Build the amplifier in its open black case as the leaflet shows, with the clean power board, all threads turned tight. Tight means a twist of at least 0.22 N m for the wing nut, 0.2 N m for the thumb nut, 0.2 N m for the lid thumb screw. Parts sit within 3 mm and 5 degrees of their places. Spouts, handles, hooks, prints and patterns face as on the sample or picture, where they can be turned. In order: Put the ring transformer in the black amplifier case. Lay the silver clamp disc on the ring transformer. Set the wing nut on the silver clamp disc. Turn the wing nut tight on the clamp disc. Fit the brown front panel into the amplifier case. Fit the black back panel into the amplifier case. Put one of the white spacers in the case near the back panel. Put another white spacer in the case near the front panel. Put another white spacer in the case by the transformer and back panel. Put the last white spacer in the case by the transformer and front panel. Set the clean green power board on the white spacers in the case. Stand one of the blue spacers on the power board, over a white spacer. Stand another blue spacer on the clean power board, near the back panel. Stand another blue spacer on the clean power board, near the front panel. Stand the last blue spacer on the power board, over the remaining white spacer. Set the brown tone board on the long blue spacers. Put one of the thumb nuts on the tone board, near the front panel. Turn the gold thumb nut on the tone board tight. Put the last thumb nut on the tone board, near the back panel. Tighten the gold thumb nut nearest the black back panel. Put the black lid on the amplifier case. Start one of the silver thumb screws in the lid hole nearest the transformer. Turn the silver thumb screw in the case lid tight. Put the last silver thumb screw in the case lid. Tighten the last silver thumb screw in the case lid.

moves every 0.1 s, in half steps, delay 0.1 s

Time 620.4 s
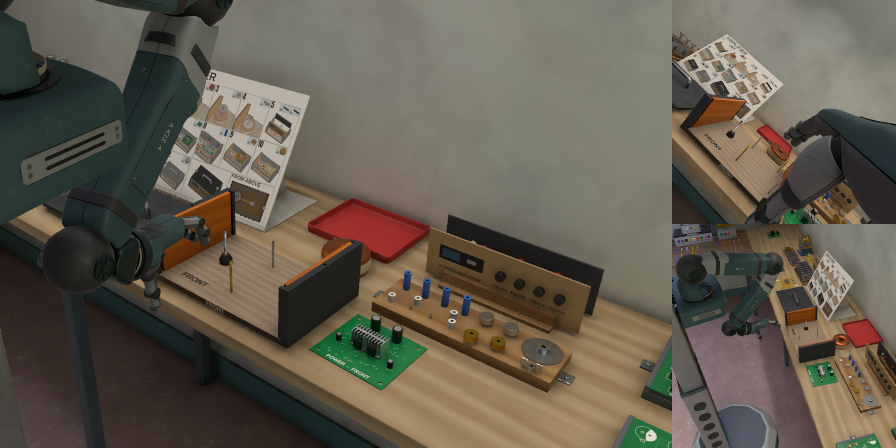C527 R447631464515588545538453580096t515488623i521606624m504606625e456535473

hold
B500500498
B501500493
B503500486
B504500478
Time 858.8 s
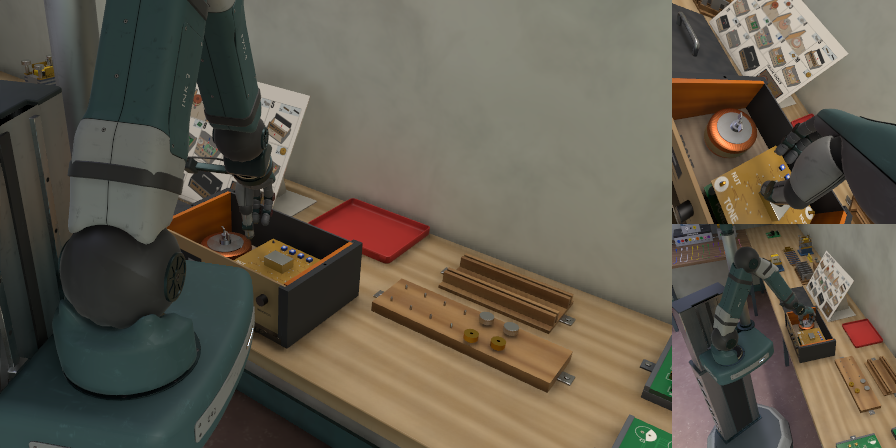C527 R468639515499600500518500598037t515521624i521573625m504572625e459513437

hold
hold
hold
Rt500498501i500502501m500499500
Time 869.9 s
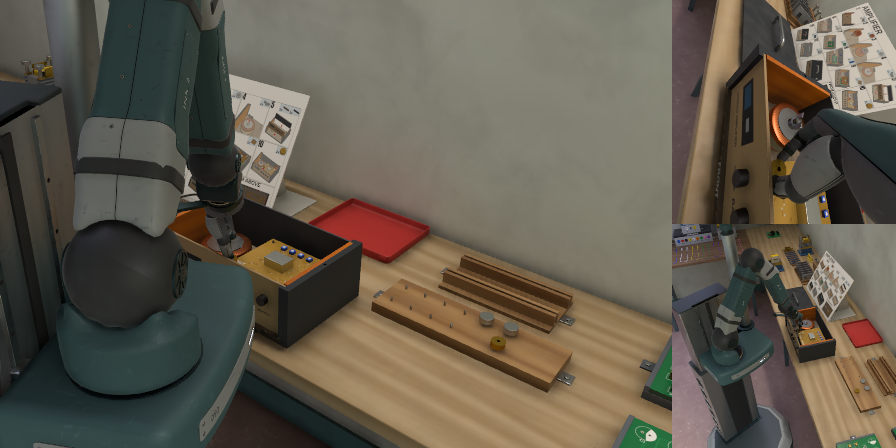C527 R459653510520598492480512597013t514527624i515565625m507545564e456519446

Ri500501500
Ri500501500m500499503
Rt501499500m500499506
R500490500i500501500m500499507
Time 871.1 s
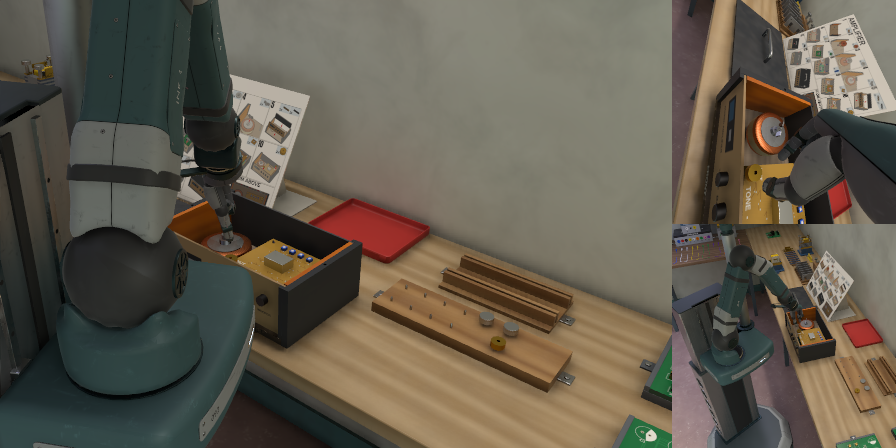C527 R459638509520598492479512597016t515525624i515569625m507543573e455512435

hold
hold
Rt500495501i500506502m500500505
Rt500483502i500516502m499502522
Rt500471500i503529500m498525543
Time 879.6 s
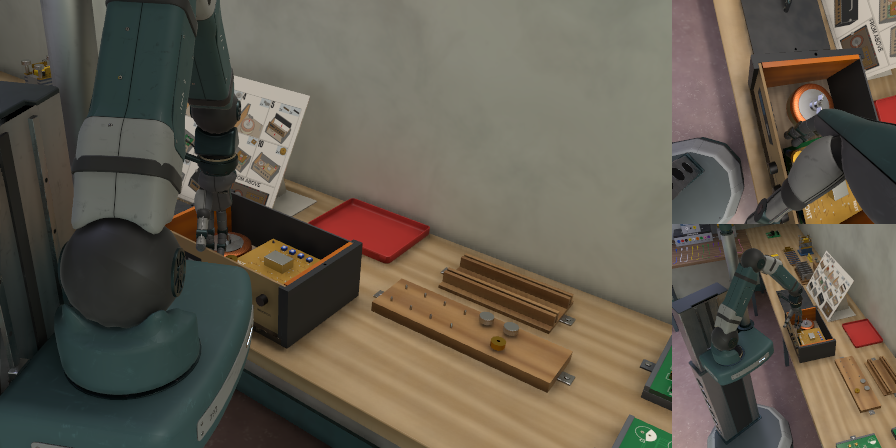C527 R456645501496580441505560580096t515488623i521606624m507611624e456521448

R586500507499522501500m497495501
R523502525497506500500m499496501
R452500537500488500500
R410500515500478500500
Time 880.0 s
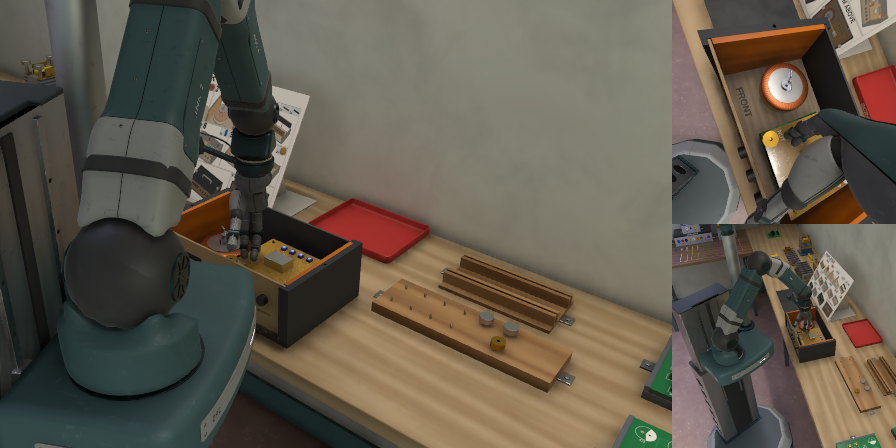C527 R461645505493580440509560579096t515488623i521606624m504606625e458523451

R416500483500478500500
R481500465500496500500
R552498468500514500500
R592500488500524500500
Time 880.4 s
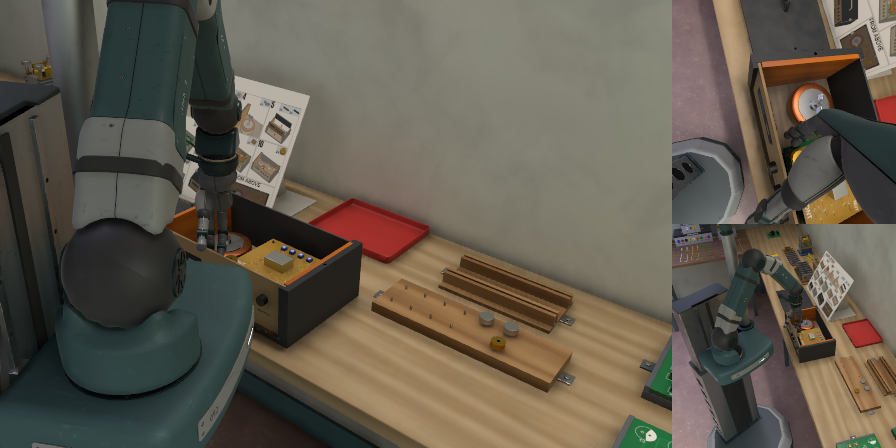C527 R456645501496580441505560580096t515488623i521606624m508610624e456521449

R588500506499522501500m497496501
R523502525497506500500m498496501
R451500538500488500500m499499500
R409500514500478500500
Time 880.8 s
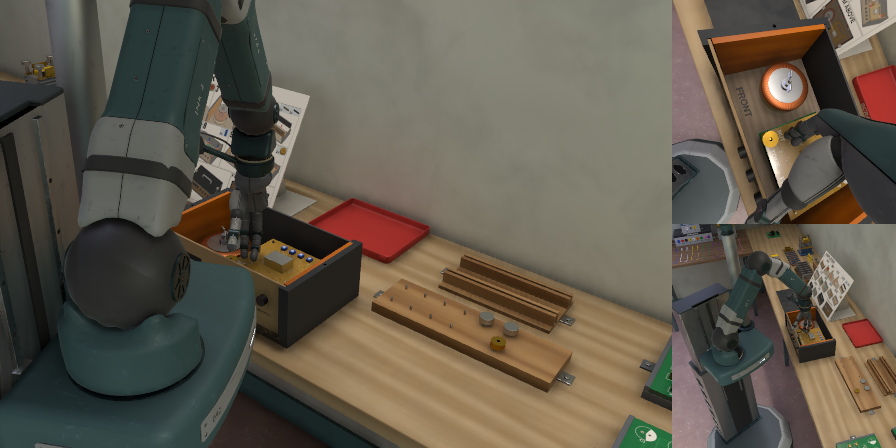C527 R461645506493580440509560579096t515488623i521606624m504606625e458523451

R417500482500478500500
R483500464500496500500
R552498468500514500500
R591500489500524500500
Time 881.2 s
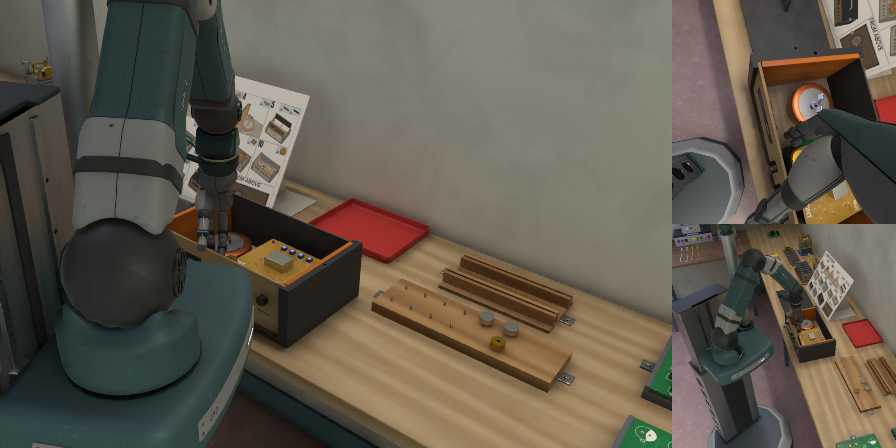C527 R456645501496580440505560580096t515488623i521606624m507611624e456521448

R586502507499522501500m497495502
R523502525497506500500m499496501
R452500537500488500500
R409500514500478500500m500501500
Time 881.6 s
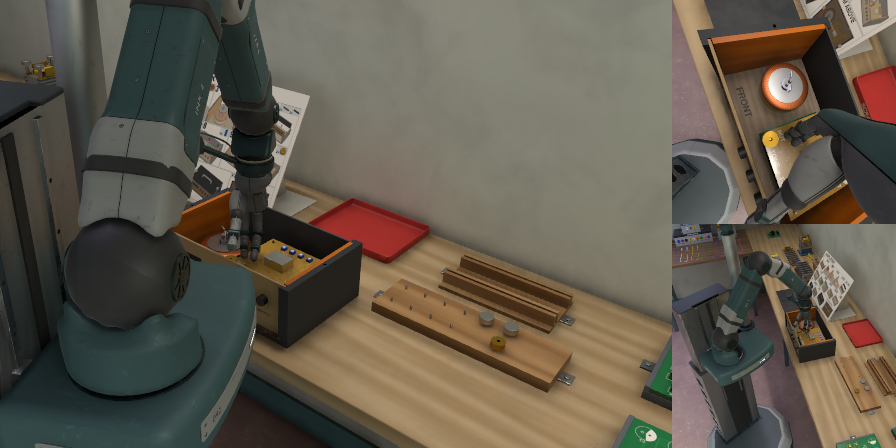C527 R461645506493580440509560579096t515488623i521606624m504606625e458523451

R414500481500478500500m500501500
R483500464500496500500
R553498469500514500500
R591500489500524500500
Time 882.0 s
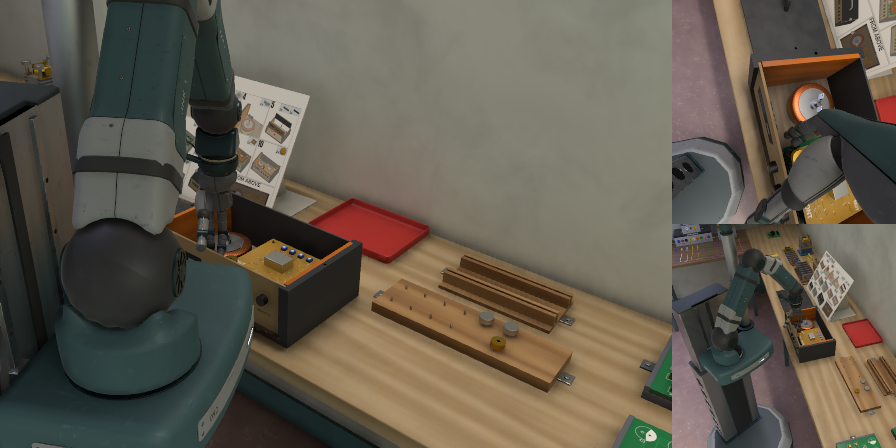C527 R456645501496580440505560580096t515488623i521606624m508611624e456521449

R586500507499522501500m497495501
R525502524497506500500m498496501
R452500537500488500500
R409500517500478500500
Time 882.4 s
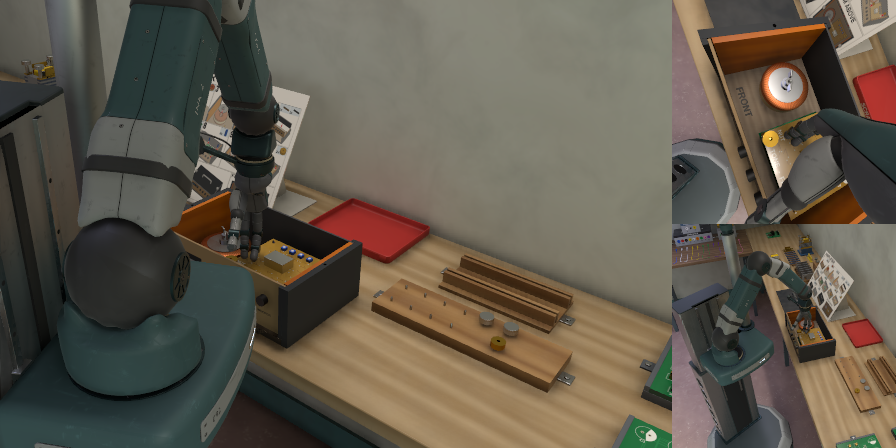C527 R461645506493580440509560579096t515488623i521606624m504606625e458523451

R416500483500478500500
R483500464500496500500
R552498468500514500500
R591500489500524500500
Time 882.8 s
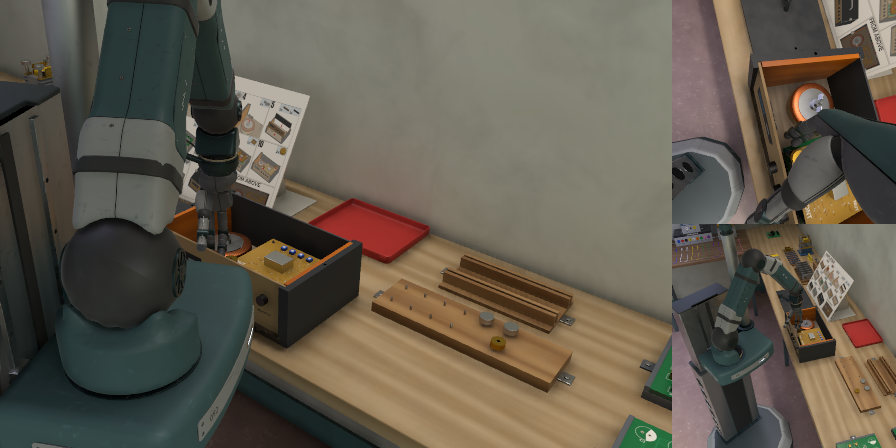C527 R456645501496580440505560580096t515488623i521606624m507611624e456521449

R588502506500522500500m497495501
R525502524499506501500m499496501
R452500537499488501500m500499500
R407500515499478499500
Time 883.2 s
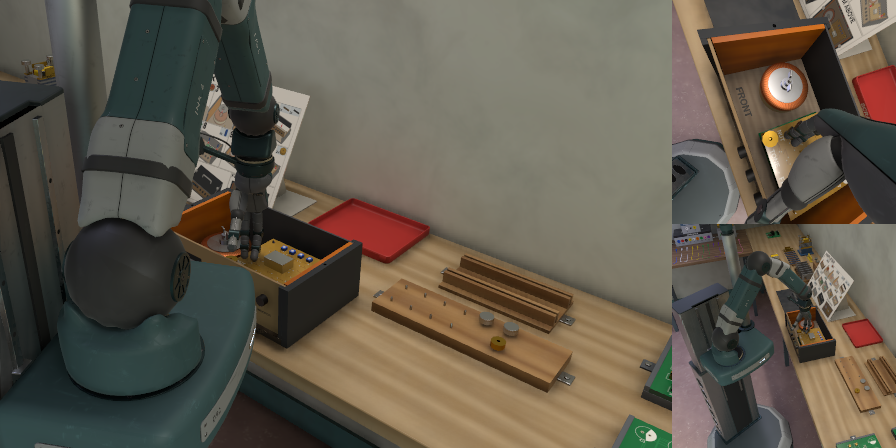C527 R461645505493580440509560579096t515488623i521606624m504606625e458523451

R414500481500478500500
R483498464500496500500
R553498469500514500500
R591500489500524500500
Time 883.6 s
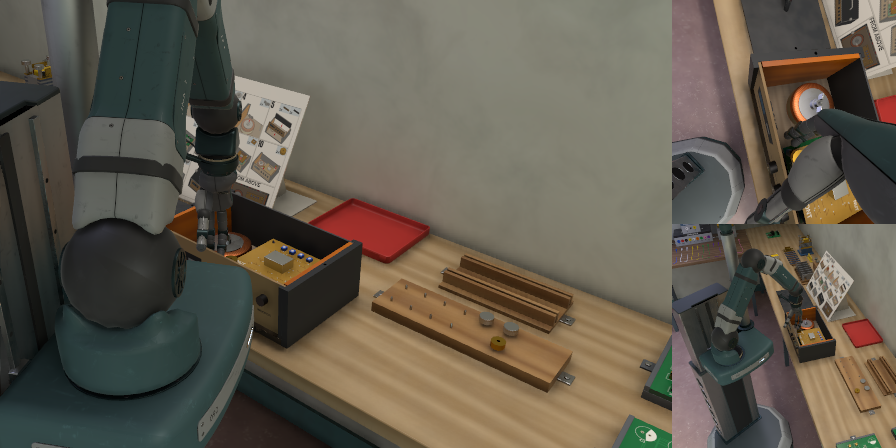C527 R456645501496580440505560580096t515488623i521606624m508610624e456521449

R586502504500522500500m497496501
R525502524499506501500m498496501
R458500540500490500500m500499500
R449500531500488500500
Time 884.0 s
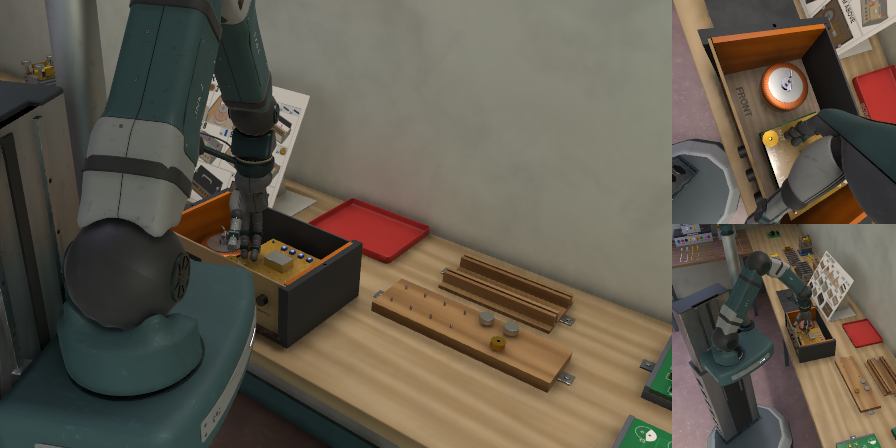C527 R461645506493580440509560579096t515488623i521606624m504606625e459523451

R478500512
hold
hold
R458500484500490500500
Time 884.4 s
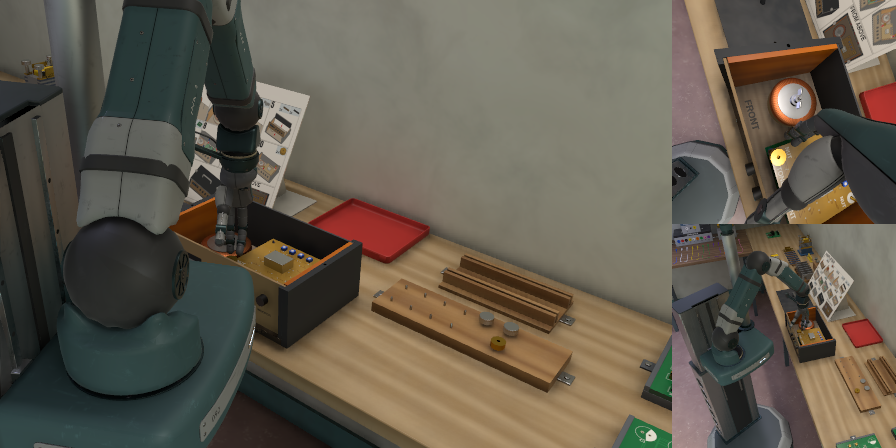C527 R459645507494580440507560580096t515488623i521606624m504606625e457524452

R433500469500482500500
R482498463500496500500
R552498468500514500500
R592500488500524500500
